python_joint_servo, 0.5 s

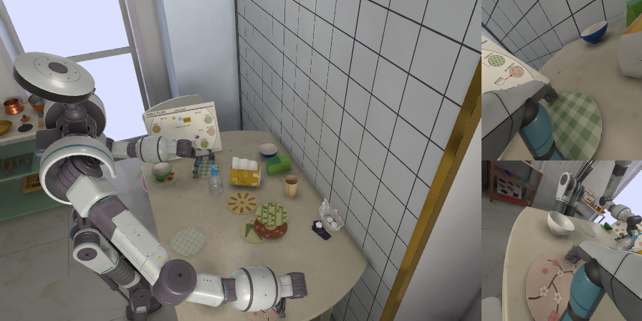R joints 52 56 -60 58 105 -91 -133, 542 -545 8, 0 3 -100, -58 82 2, 119, tips 21 -28 143, 29 145 144, 5 147 145. L joints 9 36 -18 109 -1 -79 68, 551 374 7, 1 1 -100, -77 -64 -1, 119, tips 21 29 143, 30 -147 142, 5 -148 143. Torso joints 555. Base. Camera 229 -1295 1441, 24 73 -64, 94 -35 -4
right.servo_j([0.908, 0.973, -1.053, 1.008, 1.833, -1.592, -2.327])
right.gripper.move(0.119)
right.move_thumb(0.021, -0.028, 0.143)
right.move_index(0.029, 0.145, 0.144)
right.move_middle(0.005, 0.147, 0.145)
left.servo_j([0.154, 0.634, -0.317, 1.908, -0.018, -1.381, 1.180])
left.gripper.move(0.119)
left.move_thumb(0.021, 0.029, 0.143)
left.move_index(0.030, -0.147, 0.142)
left.move_middle(0.005, -0.148, 0.143)
torso.move(0.555)
base.move(0.000, 0.000, 0.000)

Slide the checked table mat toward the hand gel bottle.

right.servo_j([0.911, 0.969, -1.056, 1.003, 1.819, -1.584, -2.332])
right.move_thumb(0.022, -0.029, 0.143)
right.move_index(0.030, 0.143, 0.145)
right.move_middle(0.006, 0.144, 0.146)
left.servo_j([0.087, 0.522, -0.351, 2.013, -0.186, -1.560, 1.310])
left.move_thumb(0.021, 0.025, 0.145)
left.move_index(0.030, -0.144, 0.144)
left.move_middle(0.006, -0.144, 0.145)
torso.move(0.553)
